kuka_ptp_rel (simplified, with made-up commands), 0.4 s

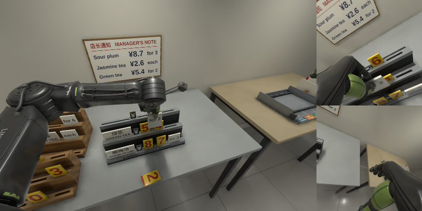R joints 138 67 -91 103 -84 98 -144, 412 -338 476, 0 0 -100, 100 0 0, 96, tips 15 -12 123, 21 106 124, 4 106 125, -13 107 122, -28 104 102. L joints 96 29 -90 106 56 -96 107, 527 91 233, 9 -9 -99, -87 -50 -3, 0, tips 15 -38 124, 16 -55 125, 6 -45 64, -10 -42 58, -21 -41 52. Torso joints 478. Base. Head 9 37. Camera 109 11 610, 79 12 -61, 15 -99 0

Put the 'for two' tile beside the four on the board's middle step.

R: PTP_REL {A1 0.23, A2 -0.37, A3 0.12, A4 -0.38, A5 0.14, A6 0.30, A7 0.00}
L: PTP_REL {A1 -1.86, A2 -13.67, A3 -2.94, A4 -17.80, A5 -1.52, A6 4.50, A7 -1.14}
SET_torso({t1 -2.7})
